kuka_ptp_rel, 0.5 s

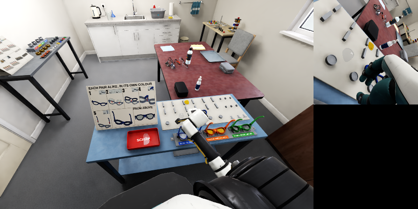R joints -9 26 109 -6 -69 28, 392 -427 67, -4 -26 -96, 93 -35 6, 20, tips 15 29 124, 24 63 125, 6 64 125, -10 40 66, -22 39 59. Torso joints 462. Base. Head -23 47. Camera 63 -35 714, 63 -26 -73, -39 -92 0

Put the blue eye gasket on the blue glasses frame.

PTP_REL {A1 2.85, A2 8.33, A3 -8.83, A4 15.54, A5 11.23, A6 3.49}
GRIP(17.9)
SET_thumb({thumb_x -0.5, thumb_y -2.1, thumb_z 1.0})
SET_index({index_x 0.4, index_y 1.4, index_z 0.5})
SET_middle({middle_x 0.0, middle_y 0.9, middle_z 0.5})
SET_ring({ring_x 0.0, ring_y 0.0, ring_z 0.9})
